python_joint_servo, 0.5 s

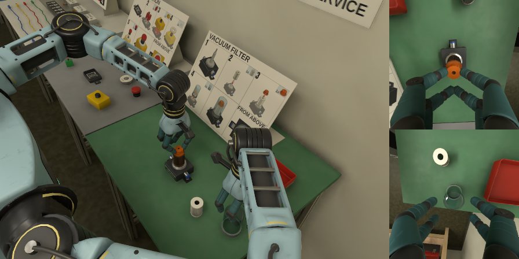R joints 104 63 -109 112 -86 82 -137, 443 -264 131, 0 0 -100, 100 8 0, 58, tips 19 -37 131, 19 37 131, -19 37 131, -19 -37 131. L joints 99 14 -106 89 -81 76 -117, 463 4 110, 1 0 -100, -99 16 -1, 18, tips 19 16 130, 19 -17 130, -19 -5 126, -19 5 126. Torso joints 726. Base. Camera 105 -465 762, 48 52 -71, 75 -66 2
right.servo_j([1.822, 1.100, -1.897, 1.957, -1.506, 1.431, -2.390])
right.gripper.move(0.058)
right.move_thumb(0.019, -0.037, 0.131)
right.move_index(0.019, 0.037, 0.131)
right.move_middle(-0.019, 0.037, 0.131)
right.move_ring(-0.019, -0.037, 0.131)
left.servo_j([1.727, 0.251, -1.853, 1.549, -1.420, 1.332, -2.046])
left.gripper.move(0.018)
left.move_thumb(0.019, 0.016, 0.130)
left.move_index(0.019, -0.017, 0.130)
left.move_middle(-0.019, -0.005, 0.126)
left.move_ring(-0.019, 0.005, 0.126)
torso.move(0.726)
base.move(0.000, 0.000, 0.000)

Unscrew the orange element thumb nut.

right.servo_j([1.821, 1.101, -1.898, 1.960, -1.507, 1.429, -2.389])
right.gripper.move(0.059)
right.move_thumb(0.019, -0.038, 0.131)
left.servo_j([1.794, 0.218, -1.917, 1.611, -1.365, 1.270, -0.657])
left.gripper.move(0.003)
left.move_thumb(0.019, -0.003, 0.121)
left.move_index(0.019, 0.013, 0.114)
left.move_middle(-0.019, 0.012, 0.116)
left.move_ring(-0.019, -0.012, 0.116)
